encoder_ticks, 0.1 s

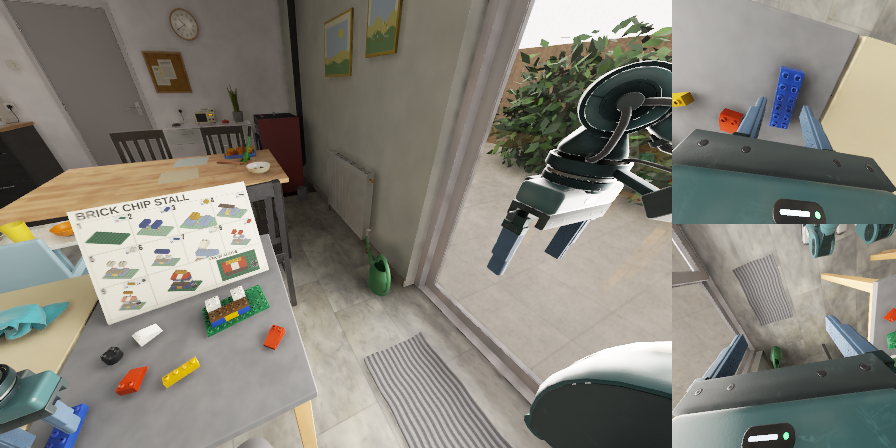R joints 30 111 -7 126 -61 99 -149, 274 -382 315, 0 0 -100, 0 100 0, 110. L joints 84 78 -103 109 83 -72 38, 379 391 48, -1 -1 -100, -11 99 -1, 48. Torso joints 370. Base. Camera 115 -27 539, 80 -25 -54, -30 -95 0
2394,3310,1968,3478,1359,3169,354,110,2998,2940,871,3293,2988,1226,2486,48,370,0,0,2048

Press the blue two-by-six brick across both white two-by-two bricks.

2393,3310,1969,3478,1359,3169,354,110,2997,2938,871,3291,2987,1229,2487,48,370,0,0,2048
